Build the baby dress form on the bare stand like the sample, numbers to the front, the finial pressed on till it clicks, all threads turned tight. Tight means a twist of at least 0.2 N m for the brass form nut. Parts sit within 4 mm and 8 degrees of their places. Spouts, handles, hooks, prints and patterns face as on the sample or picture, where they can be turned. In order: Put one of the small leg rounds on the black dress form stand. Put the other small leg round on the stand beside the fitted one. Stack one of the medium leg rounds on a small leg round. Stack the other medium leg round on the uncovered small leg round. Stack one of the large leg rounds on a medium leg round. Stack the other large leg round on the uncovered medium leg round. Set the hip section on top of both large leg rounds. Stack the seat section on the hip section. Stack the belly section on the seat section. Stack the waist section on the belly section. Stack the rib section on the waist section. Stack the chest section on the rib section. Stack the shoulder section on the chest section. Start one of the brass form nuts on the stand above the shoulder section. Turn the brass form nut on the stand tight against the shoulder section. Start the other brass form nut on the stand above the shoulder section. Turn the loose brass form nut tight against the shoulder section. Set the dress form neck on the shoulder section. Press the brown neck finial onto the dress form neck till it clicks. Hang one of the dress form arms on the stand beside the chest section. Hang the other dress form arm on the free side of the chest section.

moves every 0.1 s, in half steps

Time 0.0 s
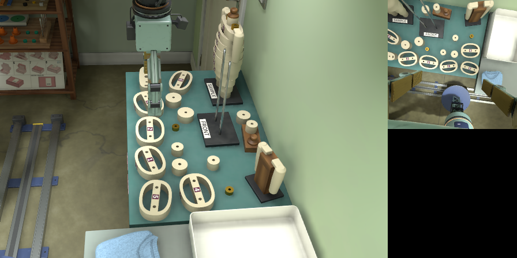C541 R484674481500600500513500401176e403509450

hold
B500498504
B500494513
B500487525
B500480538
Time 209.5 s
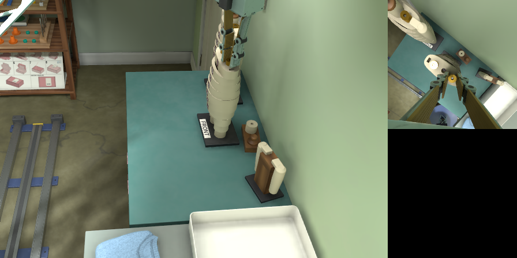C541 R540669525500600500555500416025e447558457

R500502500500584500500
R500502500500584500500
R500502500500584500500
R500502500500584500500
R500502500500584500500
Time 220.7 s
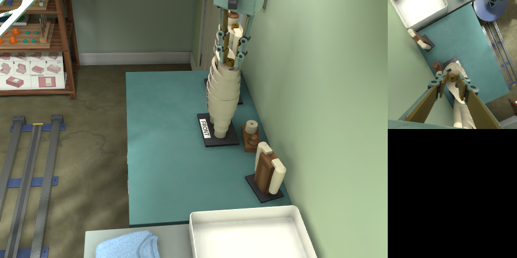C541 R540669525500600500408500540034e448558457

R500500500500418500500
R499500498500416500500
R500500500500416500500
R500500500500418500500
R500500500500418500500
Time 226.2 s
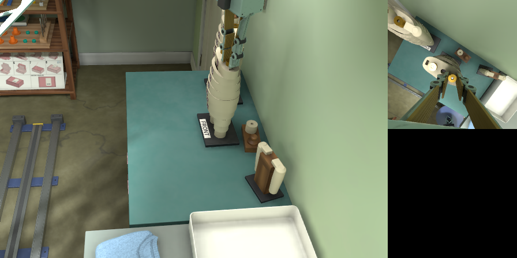C541 R540669525500600500545500411025e447558457

R500502500500584500500
R500502500500582500500
R500502500500582500500
R500502500500584500500
R500502500500584500500
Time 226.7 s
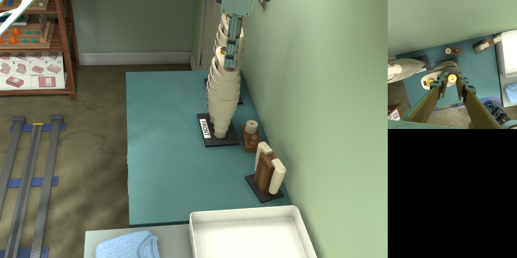C541 R540670525500600500471500404025e447558457

R500502500500582500500
R500502500500582500500
R500502500500582500500
R500502500500584500500
R500502500500582500500
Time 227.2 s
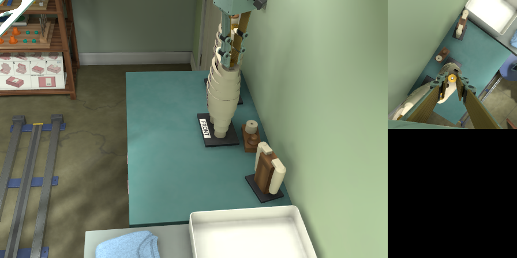C541 R540670525500600500413500451025e447558457

R500502500500582500500
R500502500500584500500
R500502500500584500500
R500502500500584500500
R500502500500582500500
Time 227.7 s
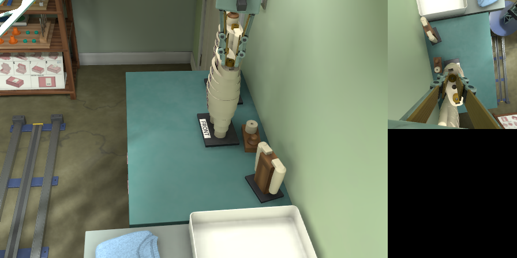C541 R540670525500600500403500525025e448558457

R500502500500582500510
R500502500500572500508
R500502500500558500500
R500500500500534500500
R500498500500514500500
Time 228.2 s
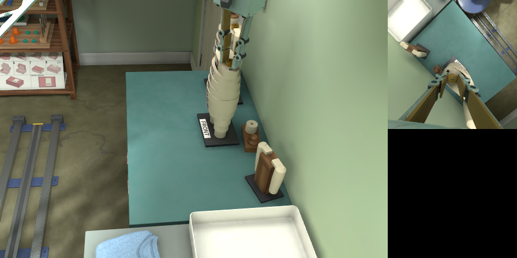C541 R540670525500600500428500569033e448558457

hold
hold
hold
hold
R500500500500478500500
R500500500500456500500
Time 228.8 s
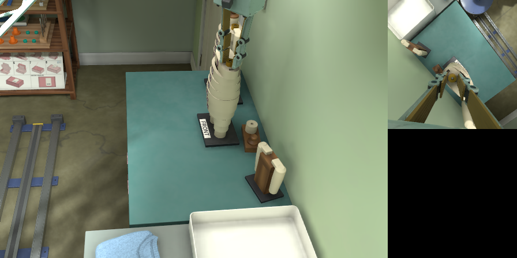C541 R540670525500600500421500561033e448558457

R500500500500436500500
R500500500500424500500
R500500500500418500500
R500500500500418500500
R500500500500416500500
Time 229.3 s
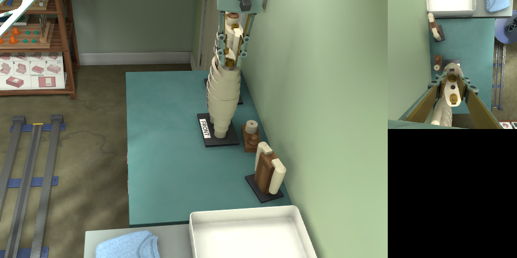C541 R540670525500600500400500496033e448558457

R500500500500416500500
R500500500500418500500
R500500500500418500500
R500500500500416500500
R500500500500416500500
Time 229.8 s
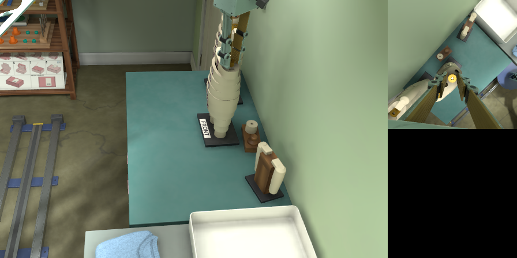C541 R540670525500600500431500427033e447558457

R500500500500418500500
R500500500500418500500
R500500500500418500500
R501500502500418500500
R501500502500418500500
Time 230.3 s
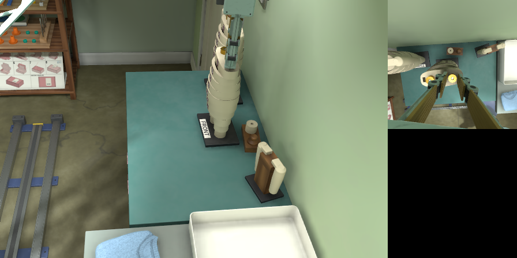C541 R540670525500600500500500400033e447558457

R500500500500416500500
R499500498500416500500
R500498500500418500500
R500500500500418500500
R500500500500418500500
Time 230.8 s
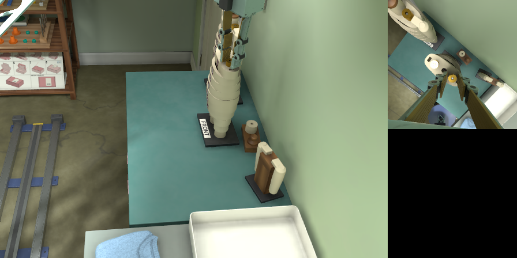C541 R540670525500600500569500428033e447558457

R500500500500418500500
R500500500500416500500
R500500500500416500500
R500500500500418500500
R500500500499418498500
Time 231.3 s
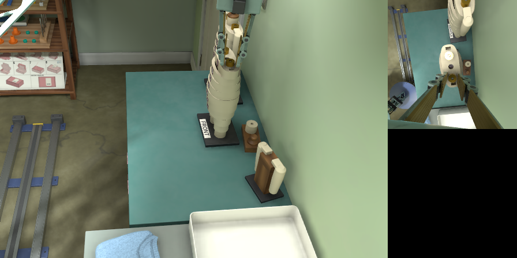C541 R540670525500600500600500495033e448558457

R500500500499418498500
R500500500500416500500
R502500499500416500500
R500500500500418500500
R498500501500418500500
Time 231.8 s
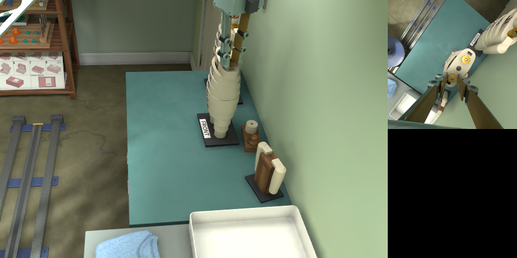C541 R540670525500600500575500566033e447558457

R500500500500418500500
R500500500500418500500
R500500500500418500500
R500500500500422500480
R500500500500436500500
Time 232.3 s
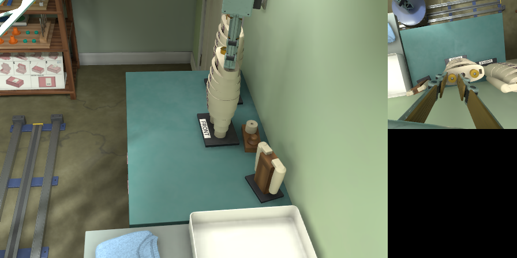C541 R540670525500600500512500599032e447558457

R500500500500456500500
R500500500500480500500
R500500500500504500500
R500500500500528500500
R500500500500550500500
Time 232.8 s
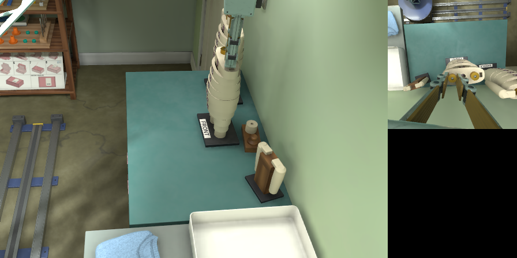C541 R540670525500600500511500599025e447558457

R500500500500570500500
R500500500500580500500
R500500500500582500500
R500500500500582500500
R500500500500584500500
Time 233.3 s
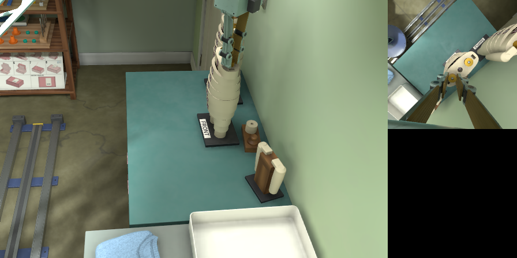C541 R540670525500600500574500567025e447558457

R500500500500584500500
R500500500500582500500
R500500500500582500500
R500500500500582500500
R500500500500582500500
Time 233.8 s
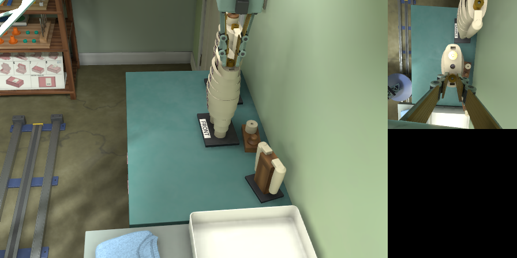C541 R540670525500600500600500497025e447558457

R500500500500584500500
R500500500500584500500
R500500500500584500500
R500500500500582500500
R500500500500582500500
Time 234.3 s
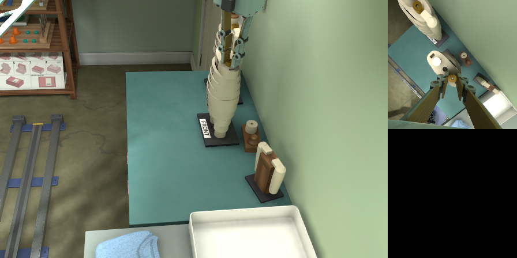C541 R540670525500600500570500429025e448558457

R500500500500582500500
R500500500500584500500
R500500500500584500500
R500500500500582500500
R500500500500582500500
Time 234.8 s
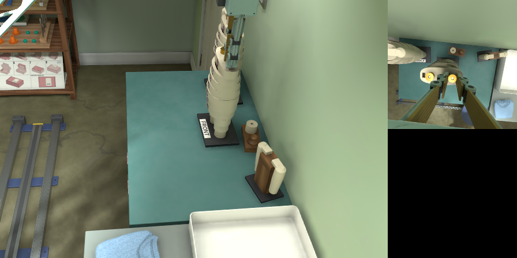C541 R540670525500600500501500400025e448558457

R500500500500584500500
R500500500500584500500
R500500500500582500500
R500500500500582500500
R500500500500582500500
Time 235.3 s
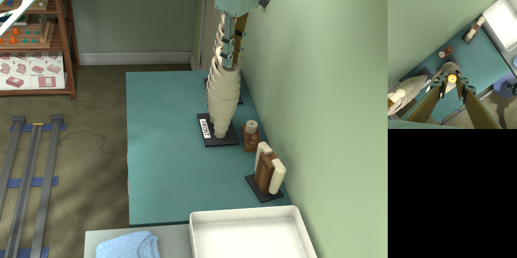C541 R540670525500600500432500427025e448558457

R500500500500584500500
R500500500500584500500
R500500500500584500500
R500500500500582500500
R500500500500582500500
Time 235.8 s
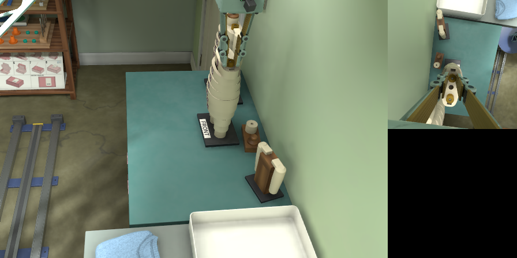C541 R540670525500600500400500494025e448558457

R500500500500582500500
R500500500500584500500
R500500500500582500510
R501500502500572500509
R500500500500558500500
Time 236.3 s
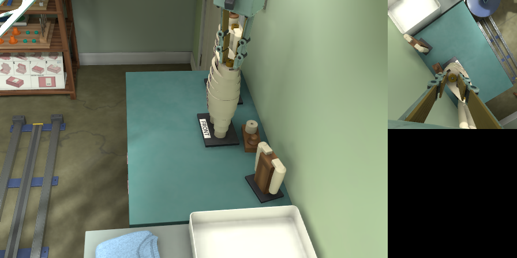C541 R540670525500600500421500561035e448558457

R500500500500534500500
R500500500500514500500
hold
hold
hold
hold
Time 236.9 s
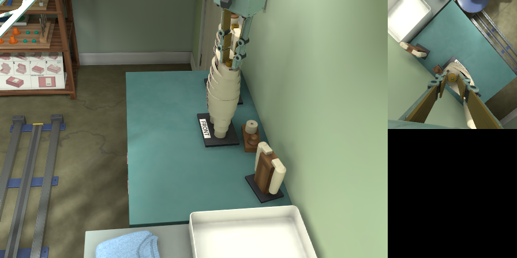C541 R540670525500600500428500569034e448558457

R500500500500478500500
R500500500500456500500
R500500500500436500500
R500500500500424500500
R500500500500418500500
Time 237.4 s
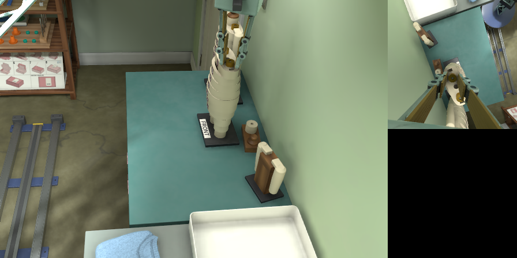C541 R540670525500600500403500526034e448558457

R500500500500418500500
R500500500500418500500
R500500500500418500500
R500500500500416500500
R500500500500416500500
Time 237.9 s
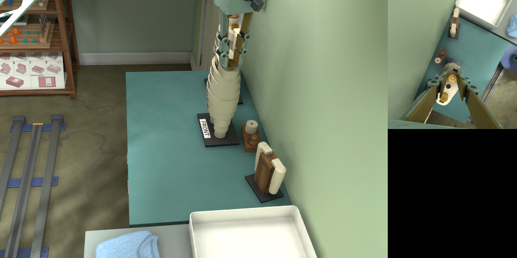C541 R540670525500600500413500452034e448558457

R500500500500418500500
R500500500500418500500
R500500500500418500500
R500500500500418500500
R500500500500418500500
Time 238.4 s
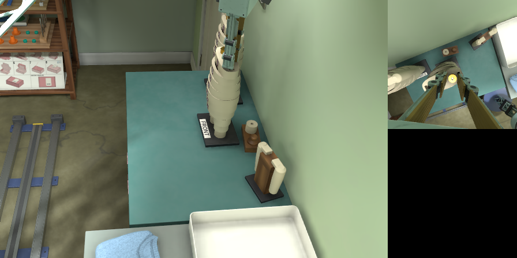C541 R540670525500600500470500405034e448558457

R500500500500416500500
R500500500500416500500
R500500500500418500500
R500500500500418500500
R500500500500418500500
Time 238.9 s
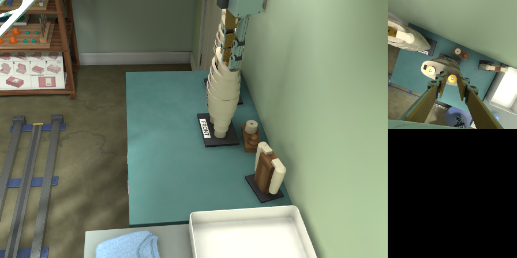C541 R540670525500600500544500410034e448558457

R500500500500418500500
R500500500500418500500
R500500500500416500500
R500500500500416500500
R500500500500418500500
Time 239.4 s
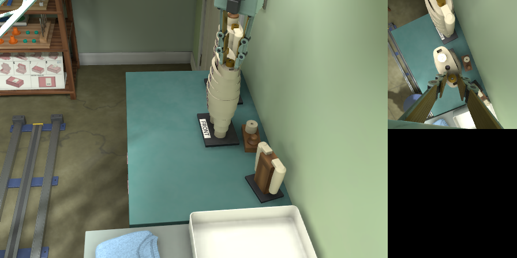C541 R540670525500600500594500466034e448558457

R500500500500418500500
R500500500500418500500
R500500500500416500500
R499500498500418500500
R499500498500418500500
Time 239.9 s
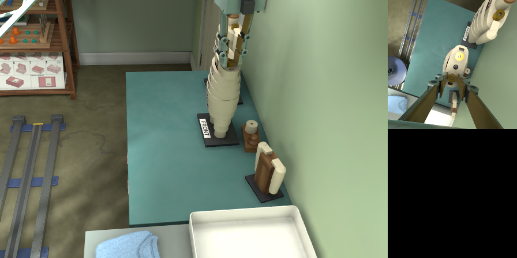C541 R540670525500600500592500540034e448558457

R500500500500418500500
R501500502502416499500
R500500500502416499500
R499500498500418500500
R500500500499418498500
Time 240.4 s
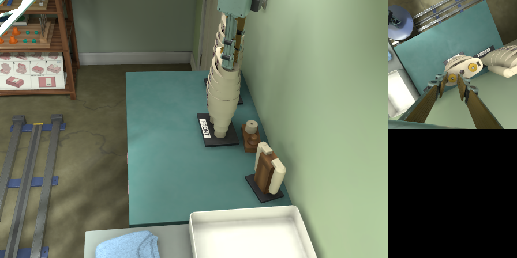C541 R540670525500600500538500592034e448558457

R501500502500424500479
R500498500500436500500
R502500499500456500500
R500502500500478500500
R500502500500504500500
